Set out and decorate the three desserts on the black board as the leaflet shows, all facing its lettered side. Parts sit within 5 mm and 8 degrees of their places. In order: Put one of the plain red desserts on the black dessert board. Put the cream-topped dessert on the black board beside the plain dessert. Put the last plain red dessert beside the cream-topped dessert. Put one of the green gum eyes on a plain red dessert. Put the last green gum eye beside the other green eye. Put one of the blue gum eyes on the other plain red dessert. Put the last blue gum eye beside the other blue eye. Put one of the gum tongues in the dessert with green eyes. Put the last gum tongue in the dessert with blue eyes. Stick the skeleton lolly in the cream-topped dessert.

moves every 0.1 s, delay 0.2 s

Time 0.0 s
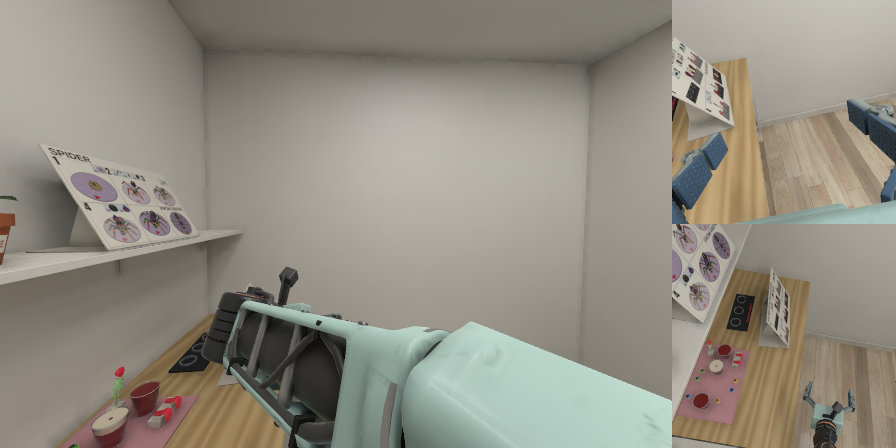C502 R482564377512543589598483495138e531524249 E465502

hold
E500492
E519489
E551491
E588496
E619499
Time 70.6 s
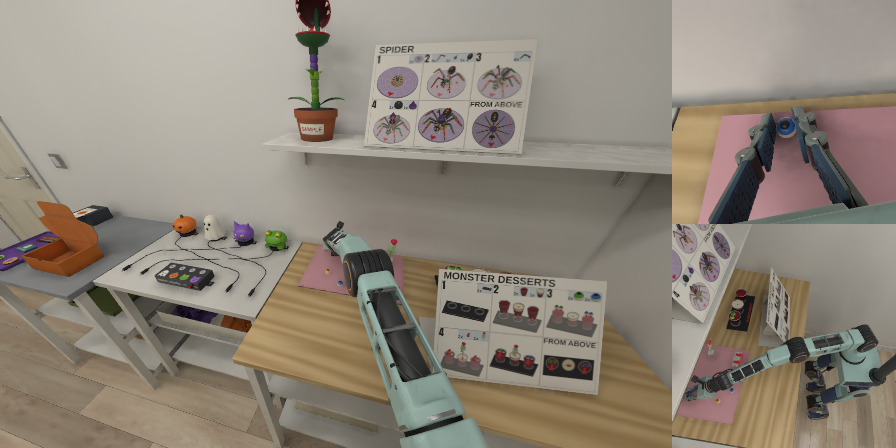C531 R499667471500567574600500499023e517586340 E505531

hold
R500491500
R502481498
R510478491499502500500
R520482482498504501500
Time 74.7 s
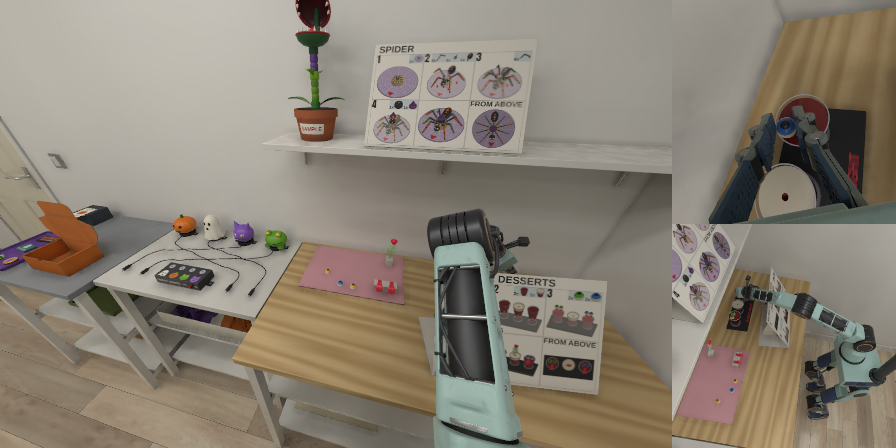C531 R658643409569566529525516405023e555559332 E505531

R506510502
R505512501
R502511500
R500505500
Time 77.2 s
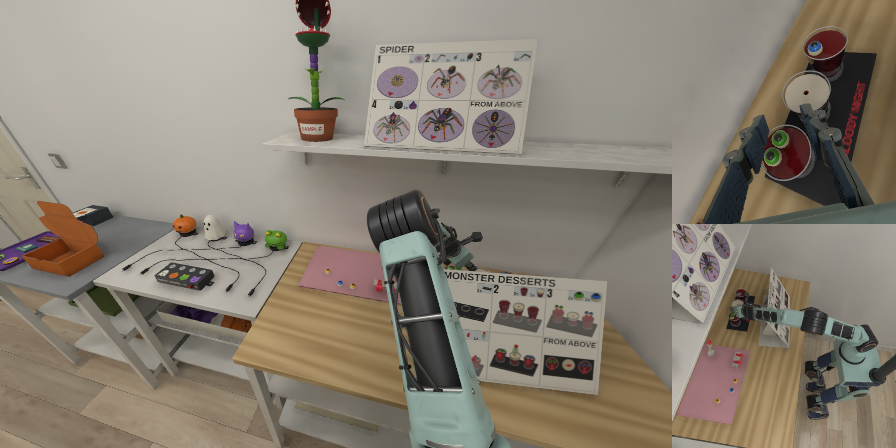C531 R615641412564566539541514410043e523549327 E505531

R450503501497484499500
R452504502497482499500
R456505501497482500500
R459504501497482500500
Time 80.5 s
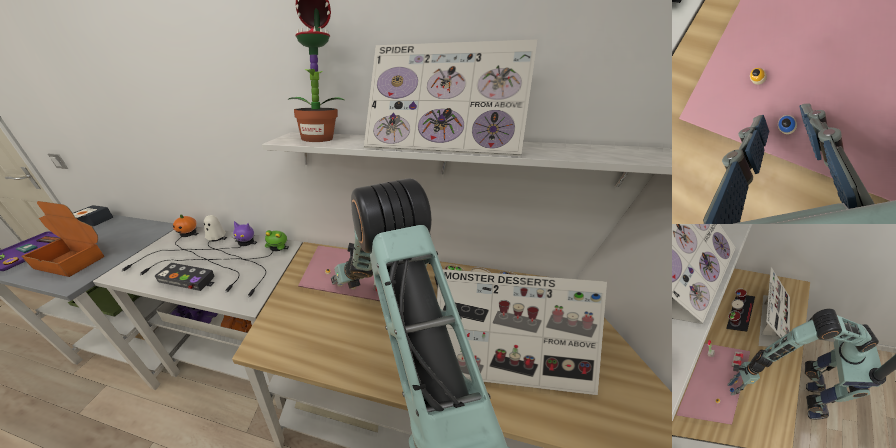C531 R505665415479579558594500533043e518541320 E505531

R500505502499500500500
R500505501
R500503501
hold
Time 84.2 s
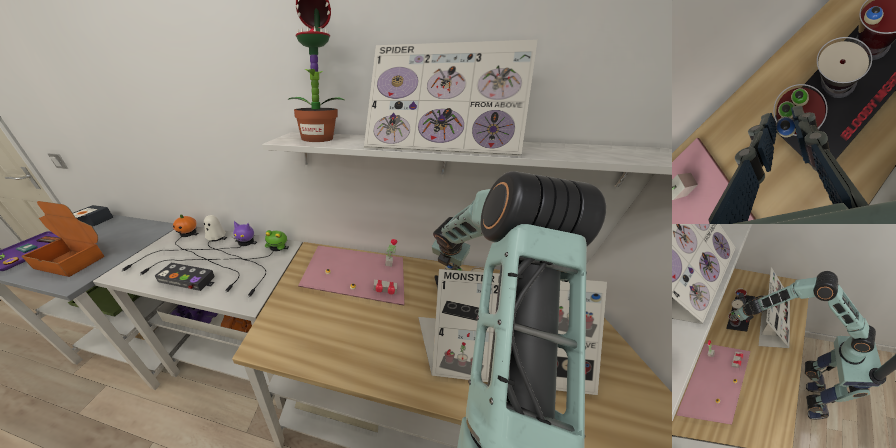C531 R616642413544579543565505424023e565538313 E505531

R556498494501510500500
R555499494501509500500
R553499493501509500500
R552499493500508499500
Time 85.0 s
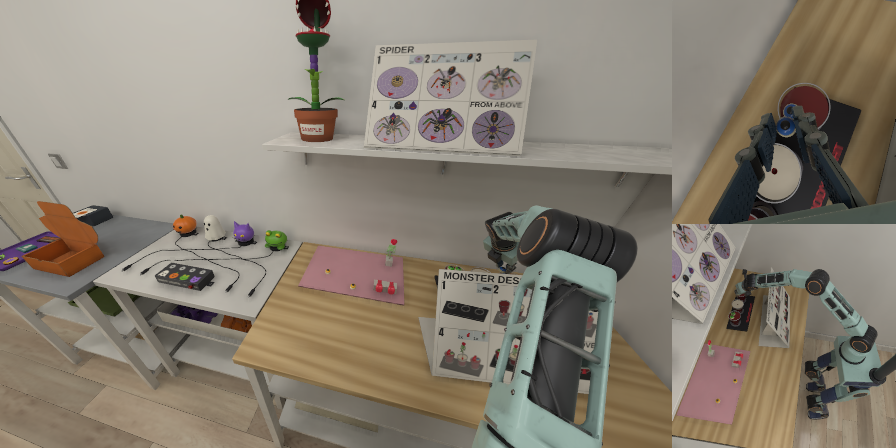C531 R661642408553579530542506410023e585555315 E505531

R508503500
hold
R500500500
hold
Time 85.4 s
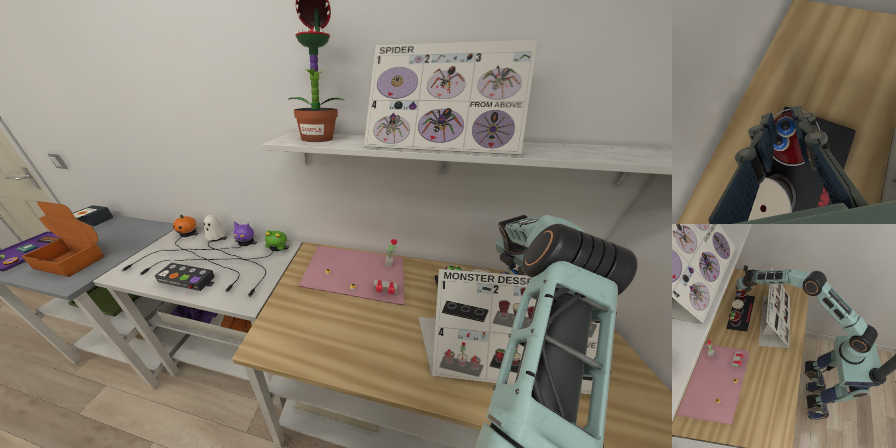C531 R666643408554579530542506409023e588558315 E505531

R500501500
R503505502
R506509503
R506511503
R503510501501500500500
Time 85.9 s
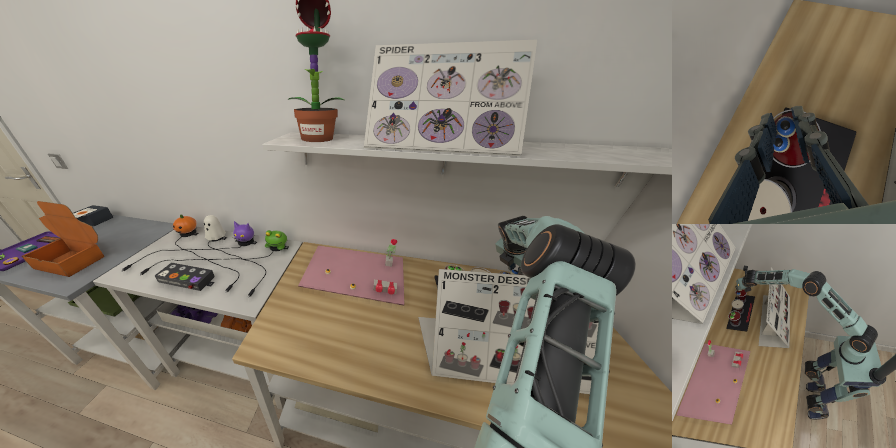C531 R667645408554579530542506409023e588561316 E505531

R500506500
hold
hold
hold
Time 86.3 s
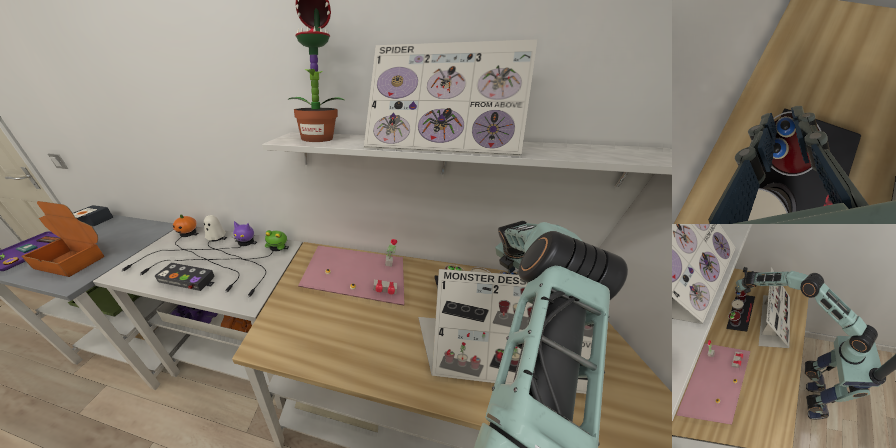C531 R668648409554579530542506409023e589562317 E505531

R500500500500500500510
R500500500500500500507
hold
hold
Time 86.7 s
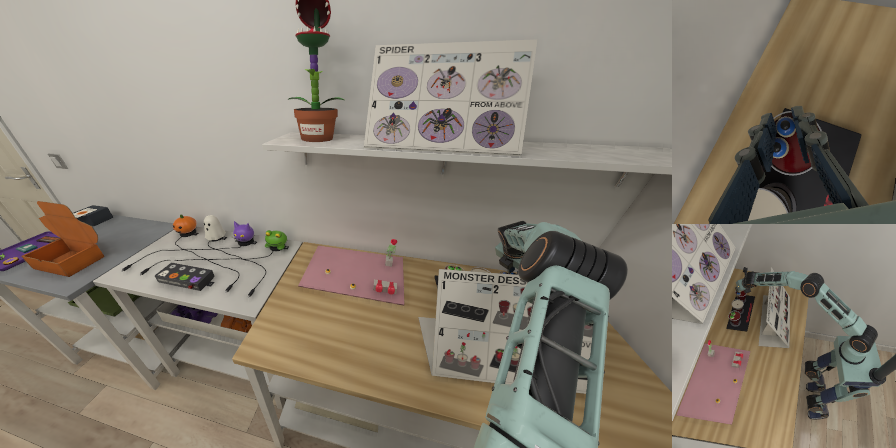C531 R668648409554579530542506409030e589562317 E505531

hold
hold
R497492500
R491483500499500499506
R477481502499499498500
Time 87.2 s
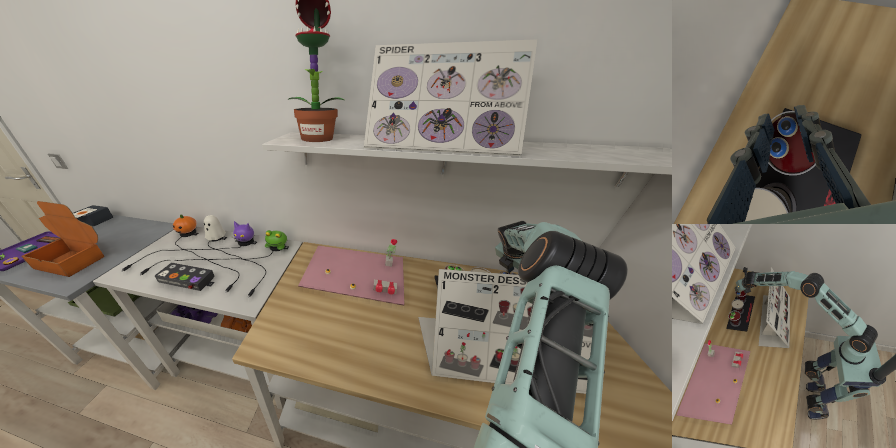C531 R667647408554579530542506409030e588561316 E505531

R465486505498498496500
R455490509497498495500
R450492511497497494500
R448493511498496494500
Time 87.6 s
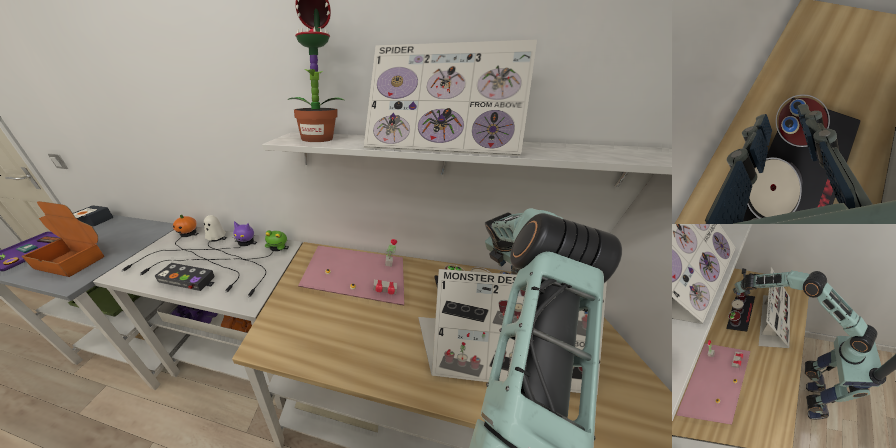C531 R653640411557576530544502410036e578552318 E505531

R449495510498496495500
R447497510499495496500
R446500510501493497500
R448502509502491498500
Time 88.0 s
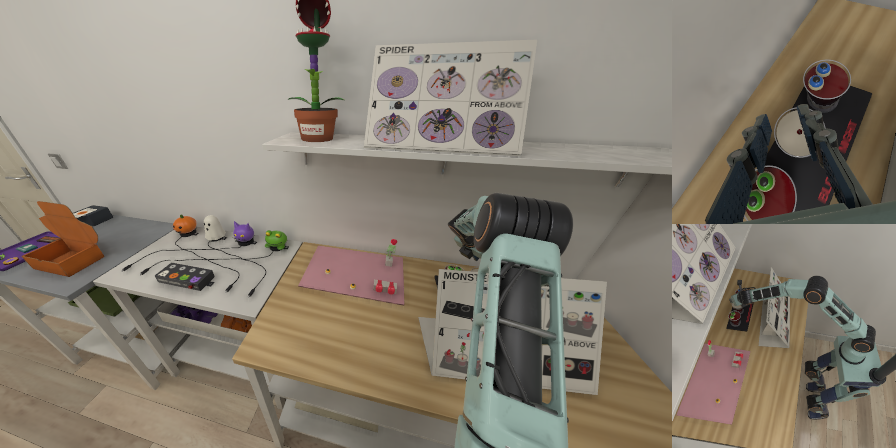C531 R630638415561572533550496414036e562545321 E505531

R448504509503489500500
R446506509505487501500
R449507507506486502500e472490495
R453509506505487502500e474493496
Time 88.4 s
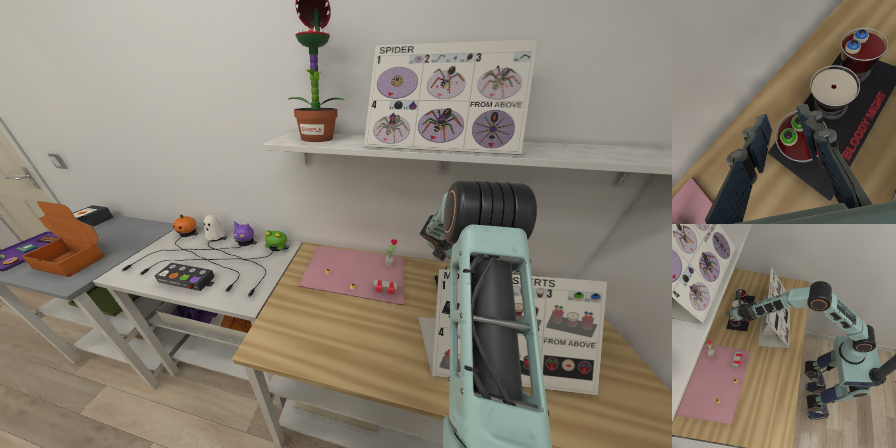C531 R607639419556569546564500423036e548539319 E505531

R460508505505488502500e475496498
R462508504504488503500e490495496
R456510501503487503500e513492492
R450510498502485504500
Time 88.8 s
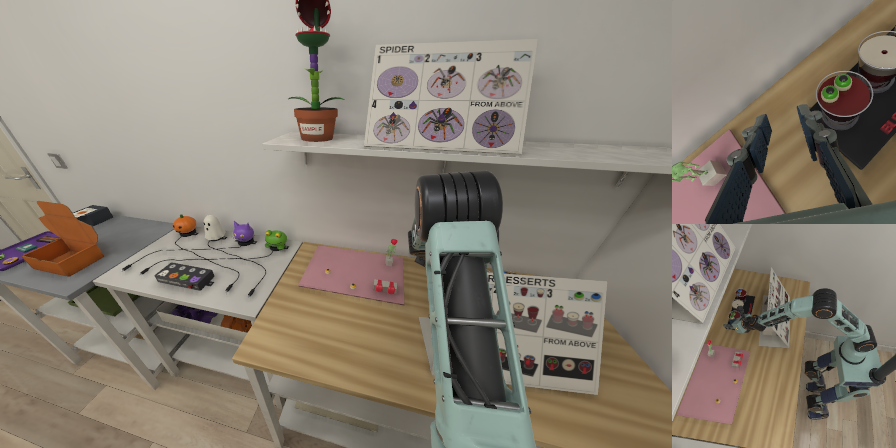C531 R588643422543567561577507437036e539536318 E505531

R447509493499483504500
R453508486495484504500
R461508479490486503500
R470507474487488502500
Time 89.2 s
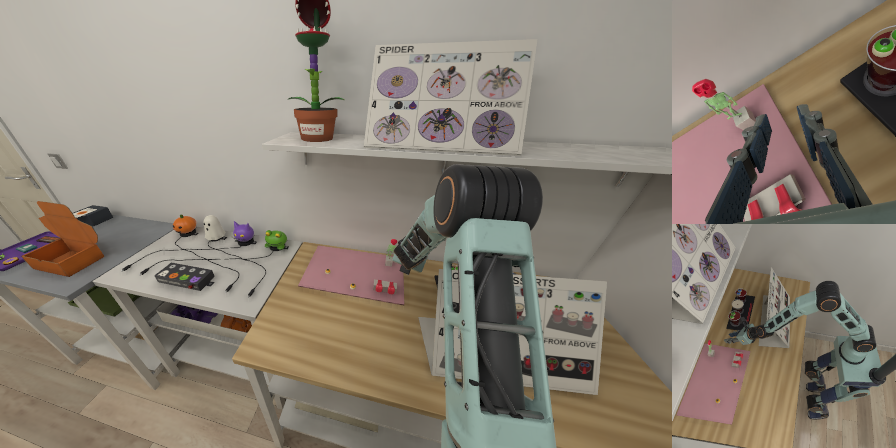C531 R567647418525569568589511456036e546533313 E505531

R479506473486490502500
R486503475486492501500
R487501476486494501500
R487501474485494500500
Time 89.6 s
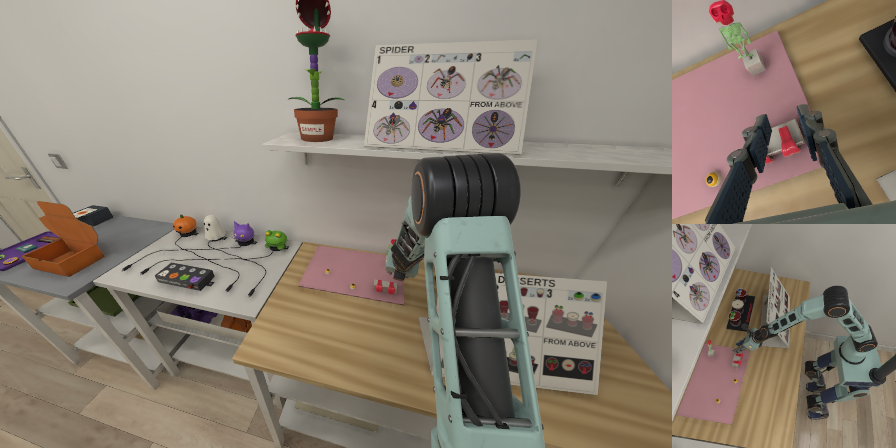C531 R555650405512584554595505470036e529530310 E505531

R490505475486494500500
R493508482489496500500
R497512492493497500500e494507506
R498514499496498500500e500508509
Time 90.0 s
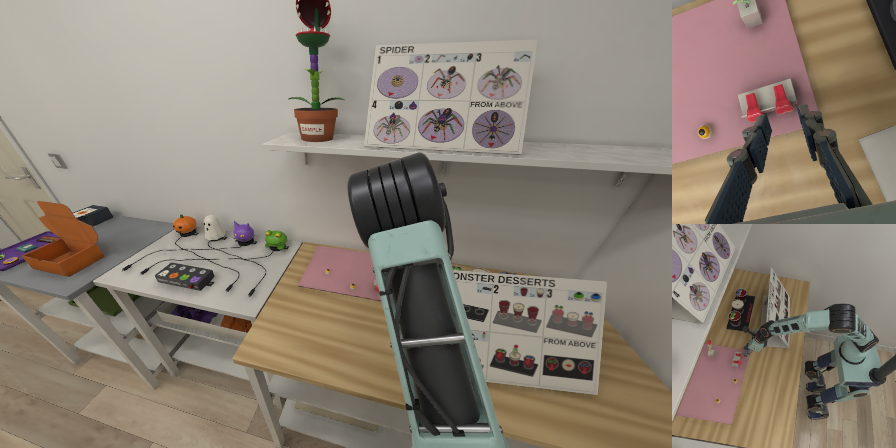C531 R551652397508591540597501476036e516531309 E505531

R501511502e502506508
Re501503504
hold
hold
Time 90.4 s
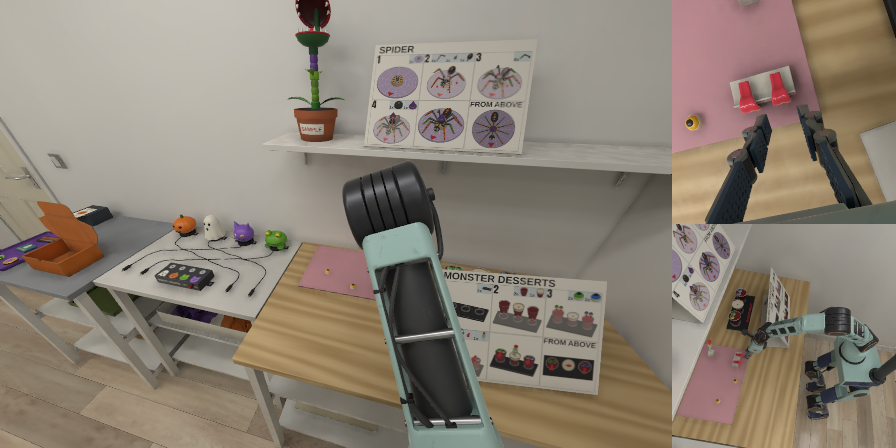C531 R551657396508593536598500478036e516534312 E505531

R500500501
R501505506
R502510510500500499500
R502514509
R501515506
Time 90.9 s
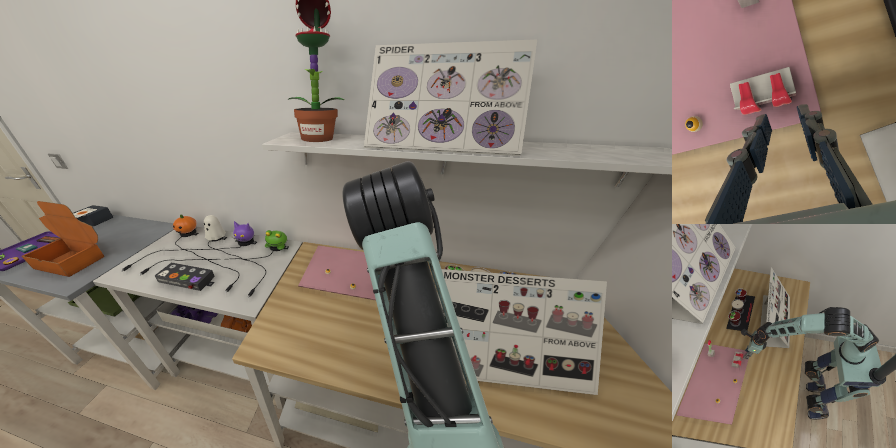C531 R552659399508593536598500478036e516536314 E505531

R502515504
R501513502
R500507501
hold
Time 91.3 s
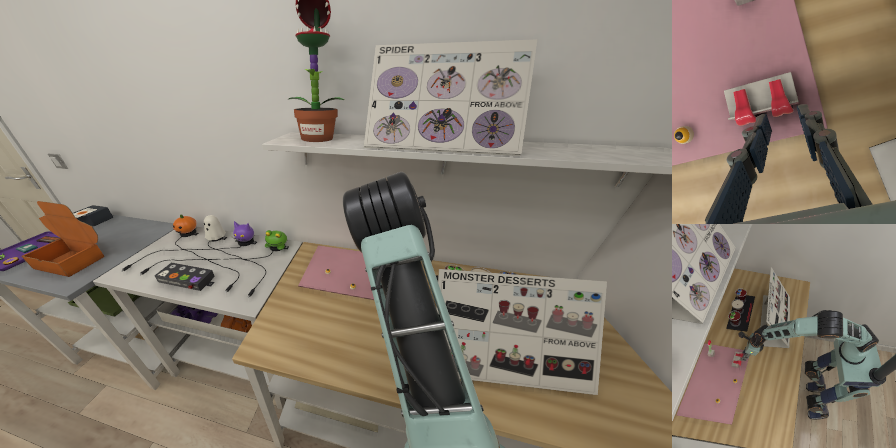C531 R552664401509593536598499478036e517540318 E505531

hold
R500500500500500500485
hold
hold
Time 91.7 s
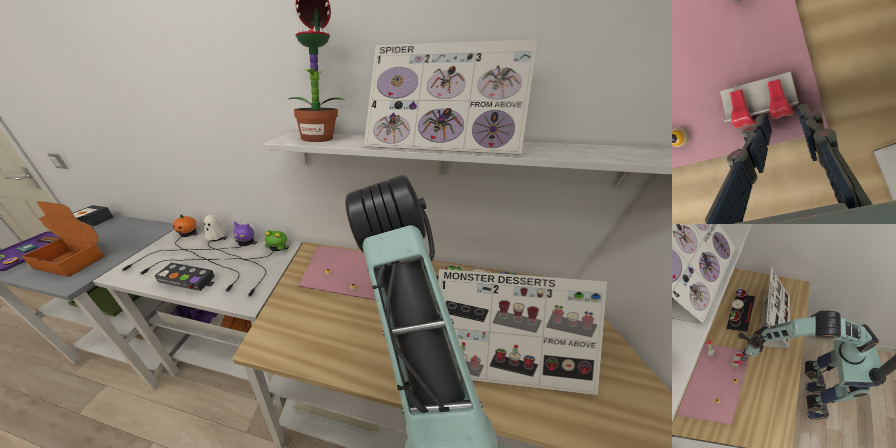C531 R552665401509593536598500478036e517540319 E505531

hold
R500499500500500500492
hold
R500500500
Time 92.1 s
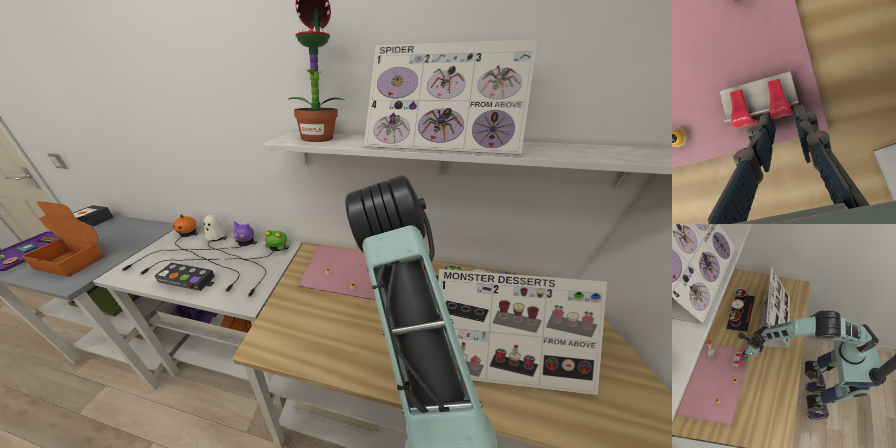C531 R552665401509593536598500478026e517540319 E505531

hold
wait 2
R500490500
R501480500
R508472502
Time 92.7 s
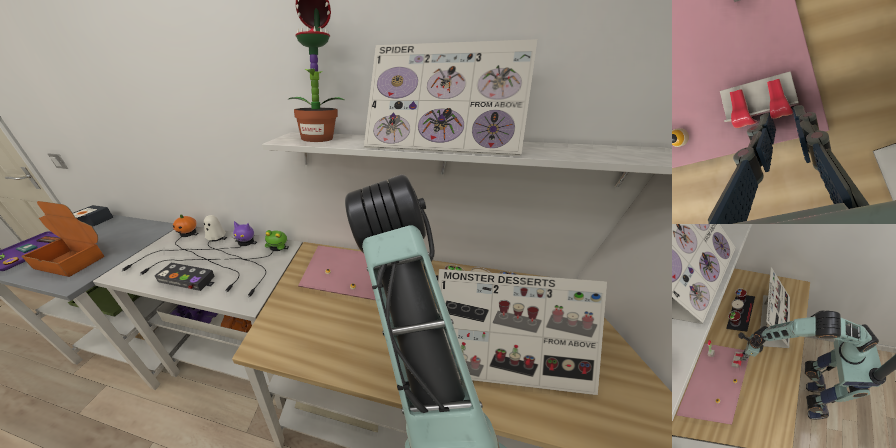C531 R552664401509593537598500478025e517540318 E505531

R518469505
R530469508500499500500
R541471508
R548477506500499501500
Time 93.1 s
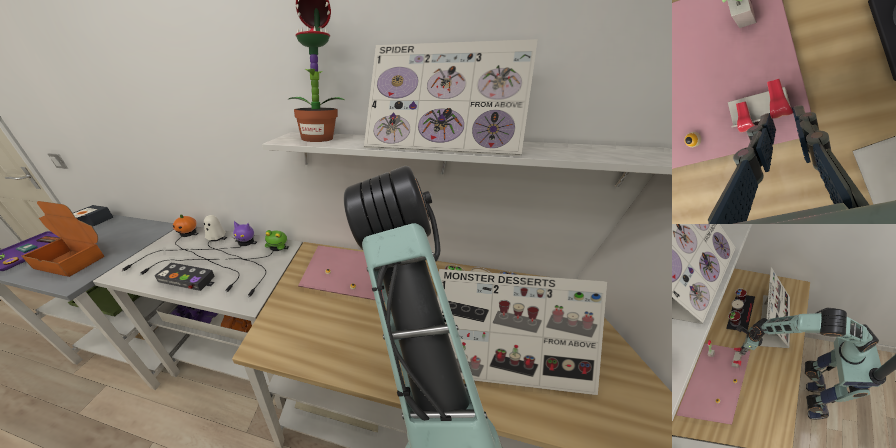C531 R560651403509593537598499478025e519536315 E505531

R551482502500499501500
R553487498500498500500
R553490496e534500503
R553494494501499500500e534502502
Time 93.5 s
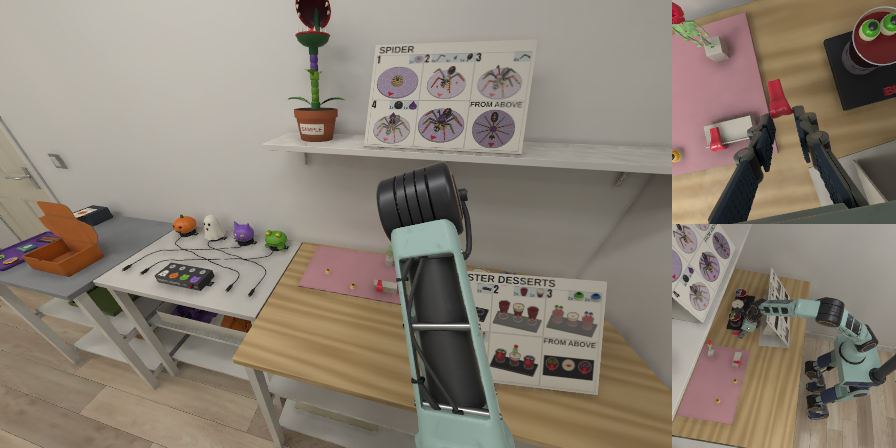C531 R584642404507593536598500481025e531535317 E505531

R553496492e532505503
R548500492e529507504
R540503493
R529506496
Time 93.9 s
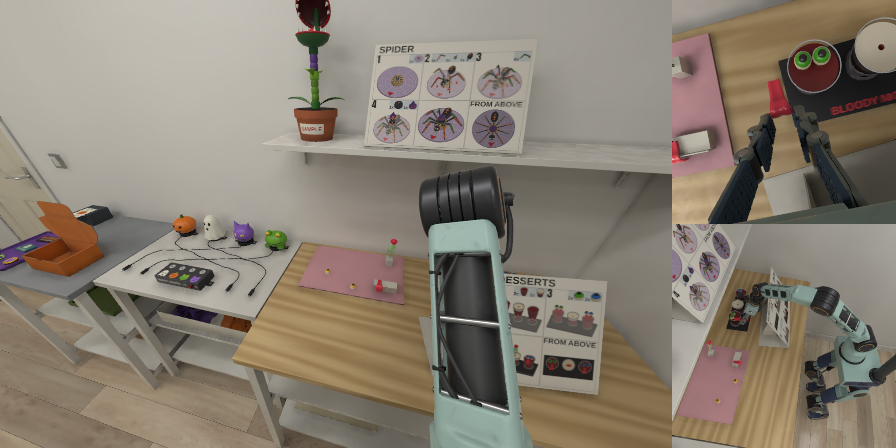C531 R604640401506593537598500482025e545537318 E505531

R518506498
R509504499
hold
hold
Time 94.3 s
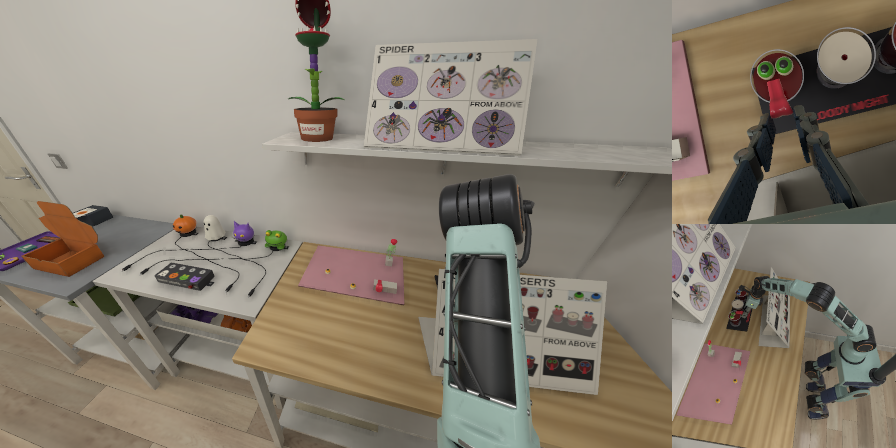C531 R613643400507593537598500482025e551540320 E505531

hold
R500507503
R500514506
R501517506
R501516503
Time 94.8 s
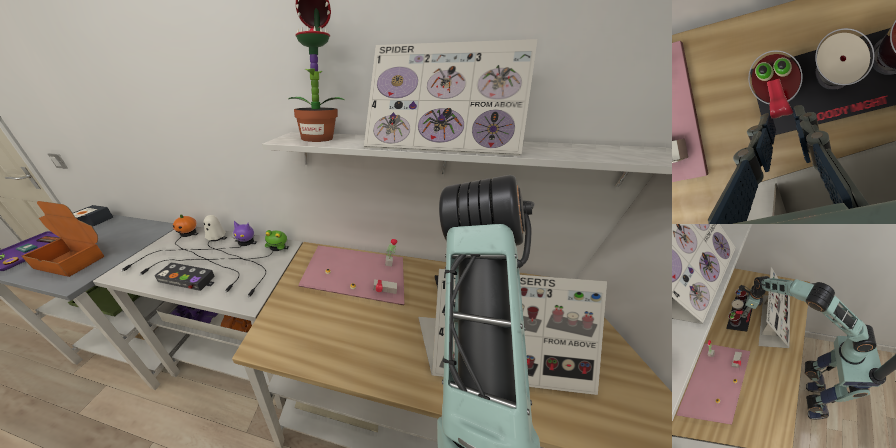C531 R613645401507593537598500482026e551542321 E505531

R500513501
R499512500
R500507500
hold
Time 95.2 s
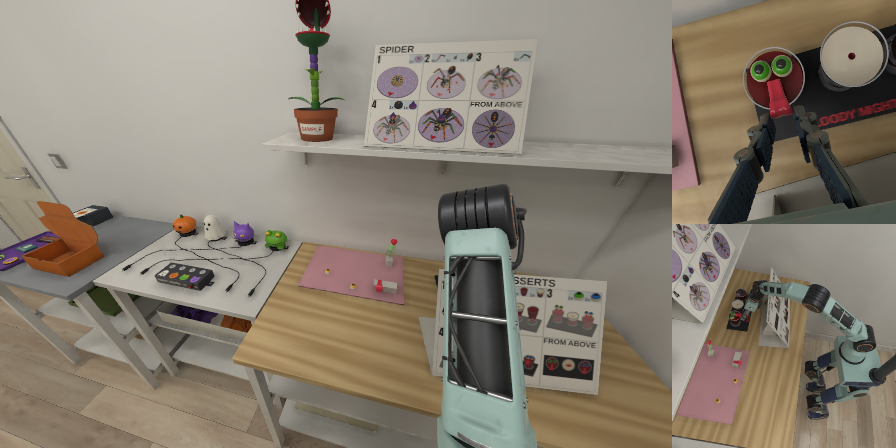C531 R613651402507593537598500482025e552545323 E505531

hold
hold
R500500500500499500510
R500500500500499500507
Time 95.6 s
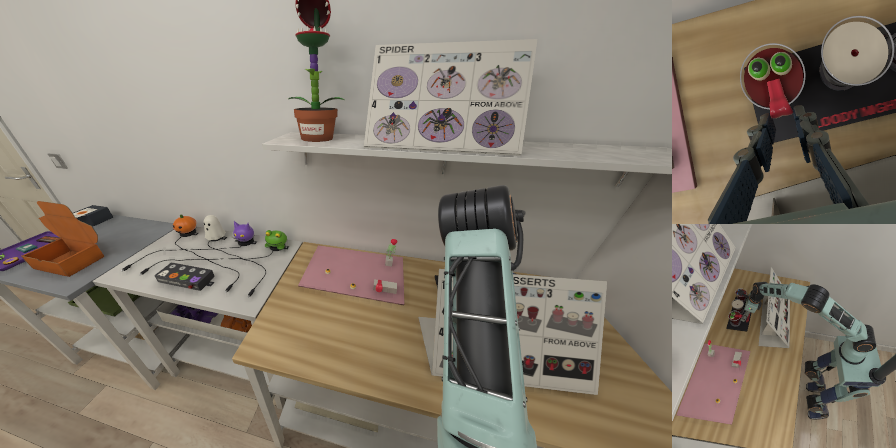C531 R613652402507593537598500481025e553545323 E505531

R500500500500500500500
hold
hold
hold
R499490496
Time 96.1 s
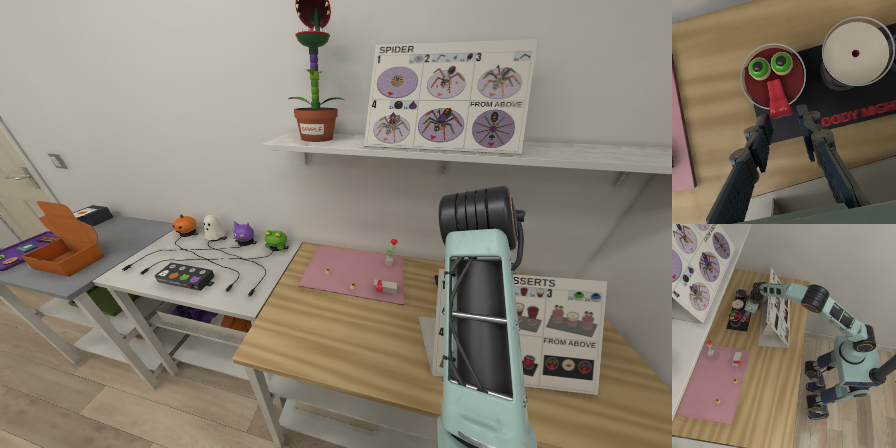C531 R613652402507593537598500482033e553545323 E505531

R497481493500500500503
R488476493500501500500
R476479496499501500500
R462485500498501500500
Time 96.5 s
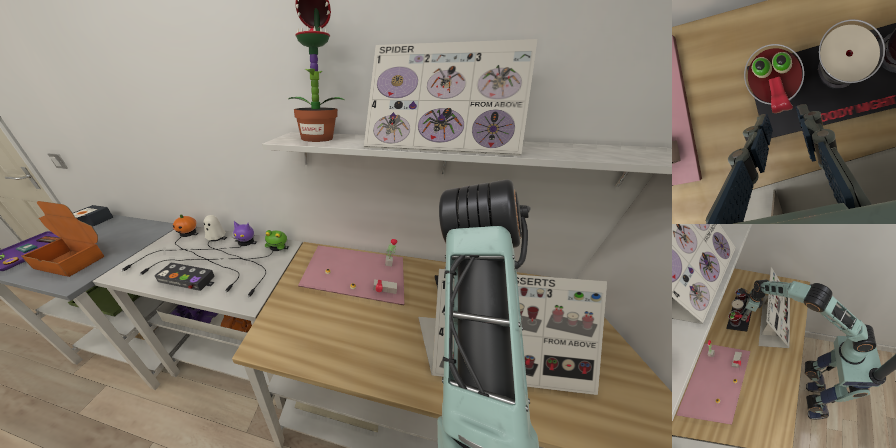C531 R610645399507593537598500481036e550540320 E505531

R451491505498501500500
R447496506498501500500
R445499505497501501500
R445502503
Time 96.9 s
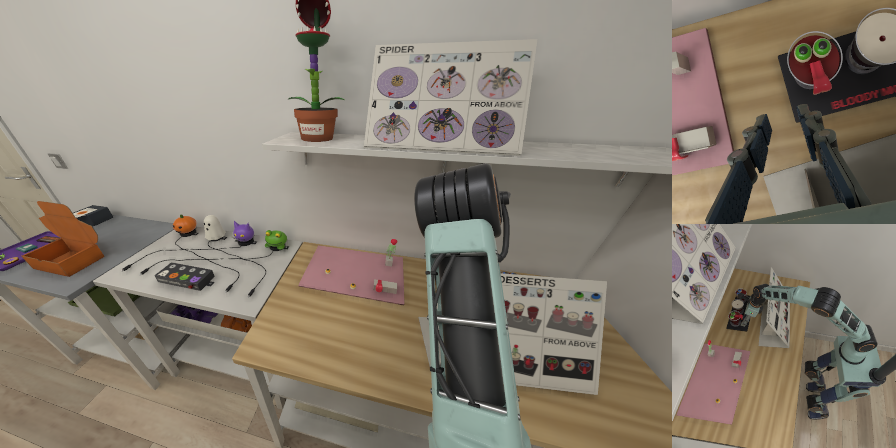C531 R592641401507593535598500480036e536535316 E505531

R444504503498501500500
R444506502498501500500
R445509500498501501500
R448512497
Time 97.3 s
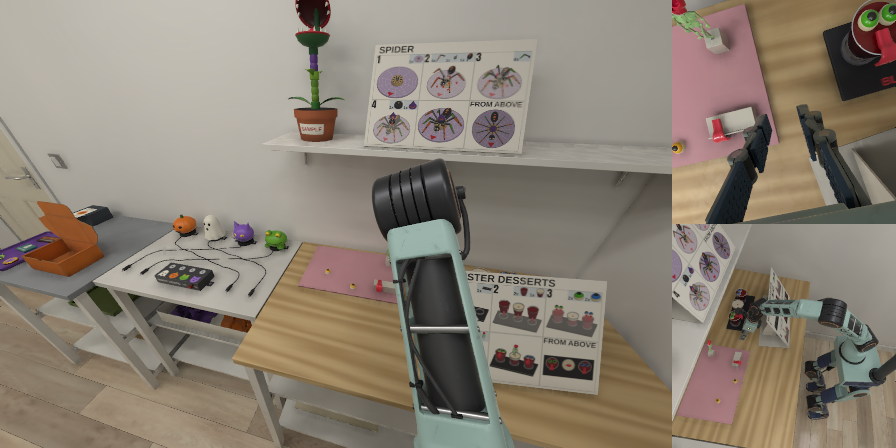C531 R564643402507594532598500478036e522534314 E505531

R449515495499500500500
R455518496499500500500
R466521497
R481519501499500501500
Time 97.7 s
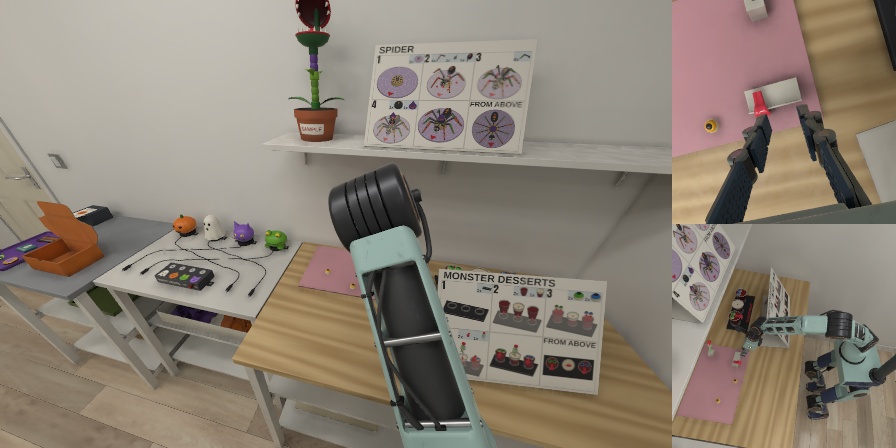C531 R544650400507595531598499478036e510536311 E505531

R493515503
R499509502
hold
hold
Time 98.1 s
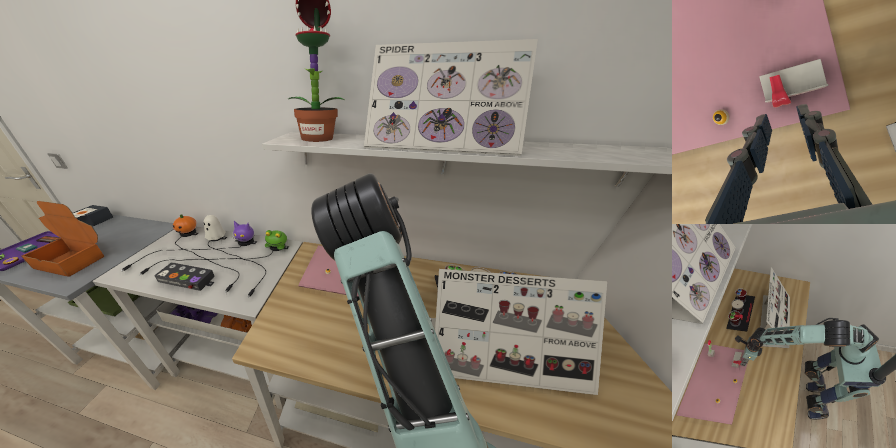C531 R540656400507595530597500478036e507539313 E505531

hold
R501506504
R501512507
R501516507
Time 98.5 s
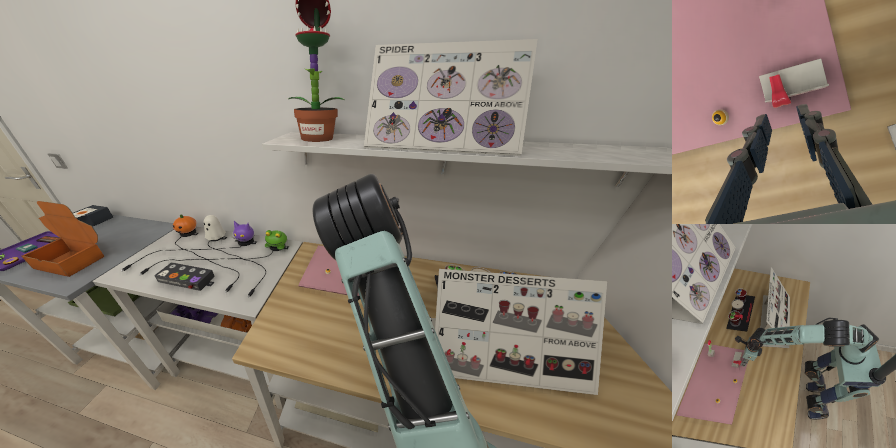C531 R541657402507595530598500478036e507540314 E505531

R501516505e505507509
R501515503
R501512501
R500507500
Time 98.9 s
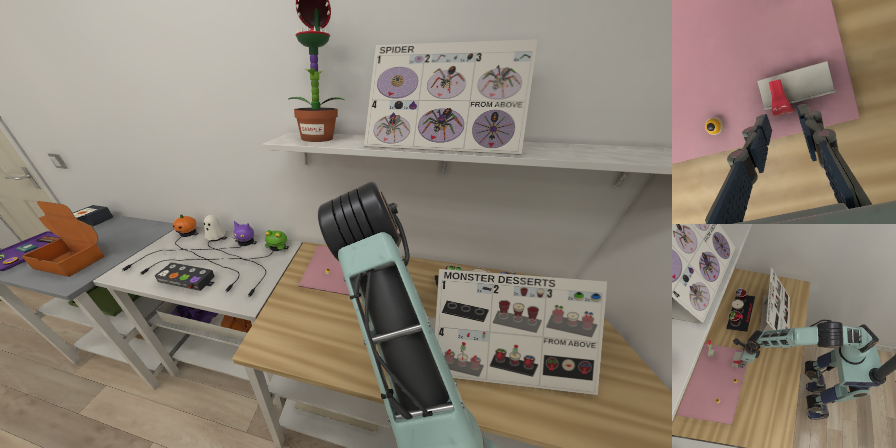C531 R541663403507595530597500478036e509544318 E505531

hold
hold
R500500500500500500485
hold
hold
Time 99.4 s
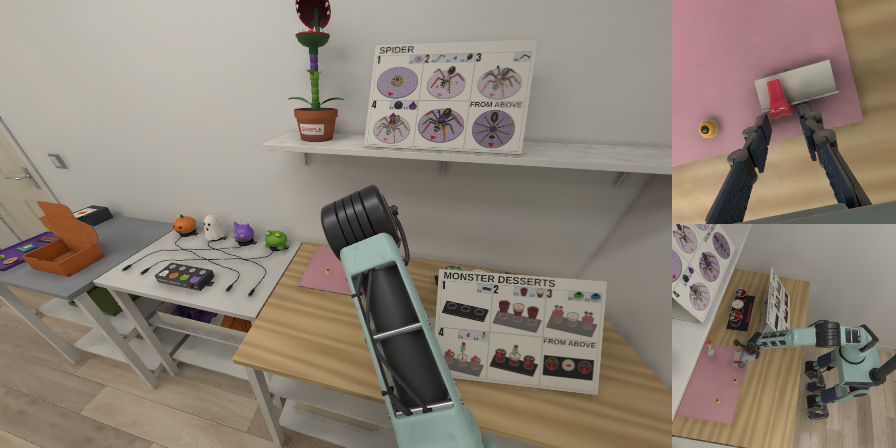C531 R541665404507595530598500478035e509544319 E505531

hold
hold
R500500500500500500492
hold
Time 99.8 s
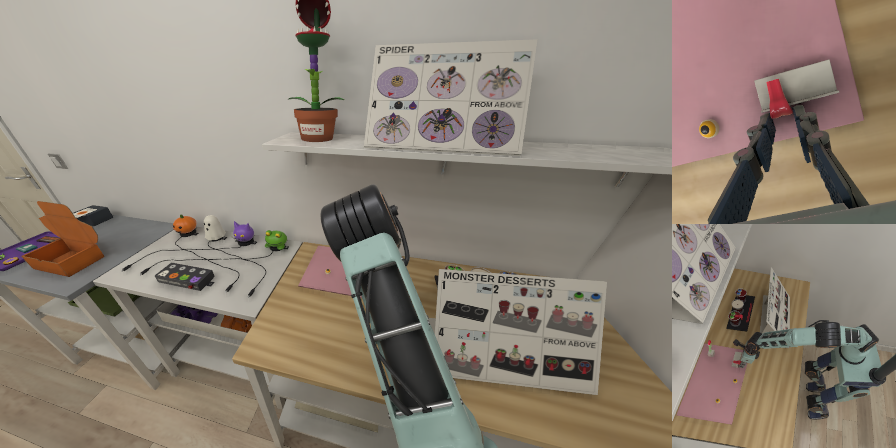C531 R541665404507595530598500478026e509544319 E505531

hold
R500490500
R501480500
R508475500
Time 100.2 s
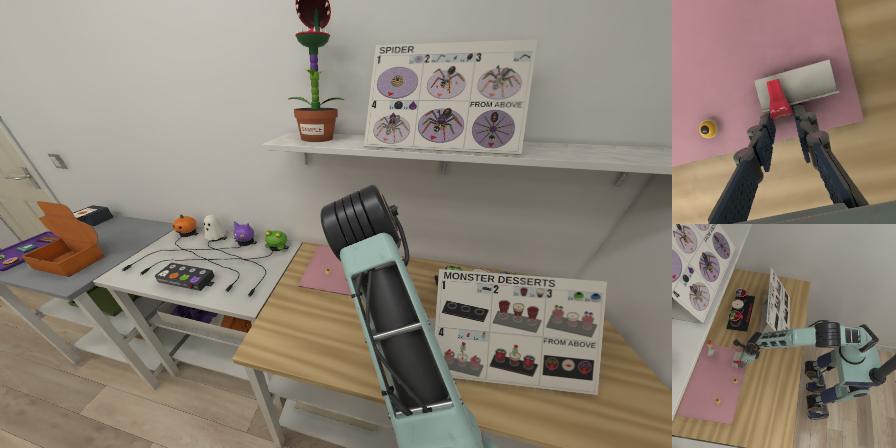C531 R541665403507595530598500478025e509544319 E505531

R517477500
R532480500500499500500
R545483499
R551485499
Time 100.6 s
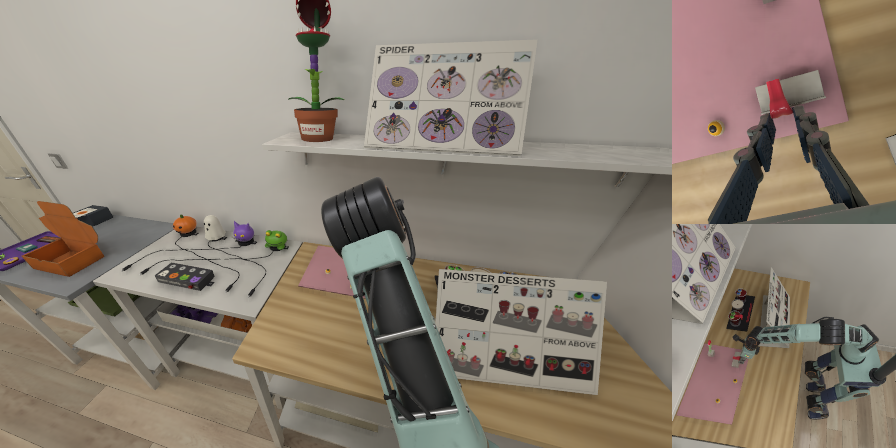C531 R549654403507595530598500478025e513539316 E505531

R552486499
R552487497
R553488496
R553490495501499500500
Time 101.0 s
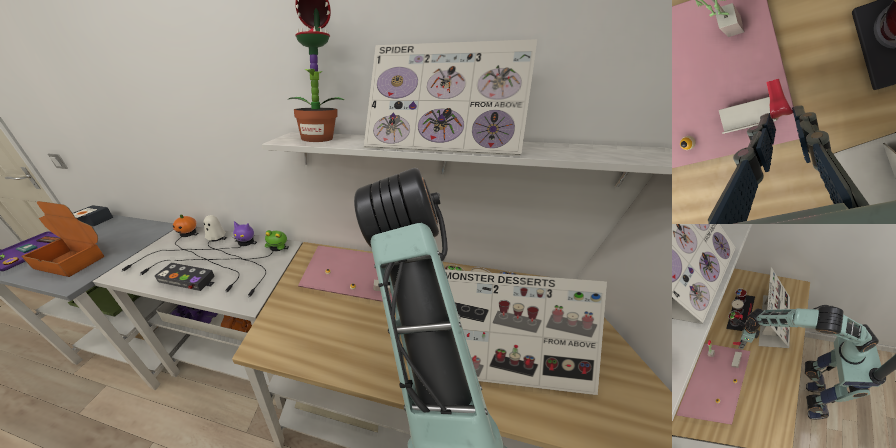C531 R571647403507595530598500479025e525537318 E505531

R553492495
R553493494
R553494493
R552494493500499499500
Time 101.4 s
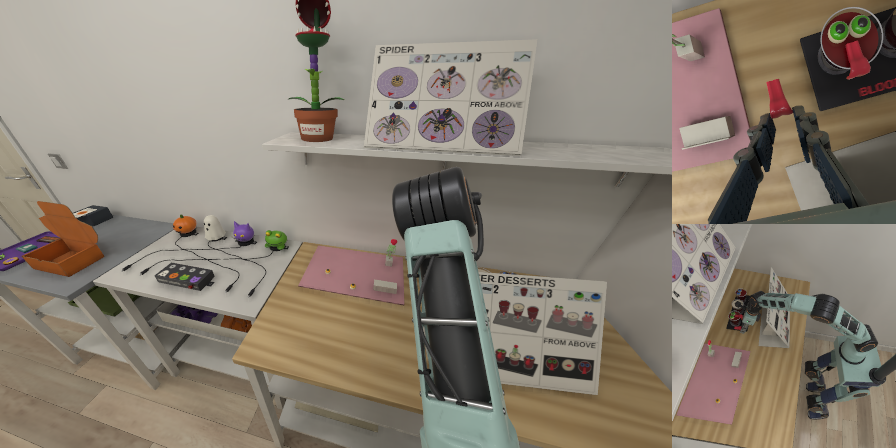C531 R595643400506595531598500480025e538538320 E505531

R554494494
R553495494
R553496493
R554497492501499500500
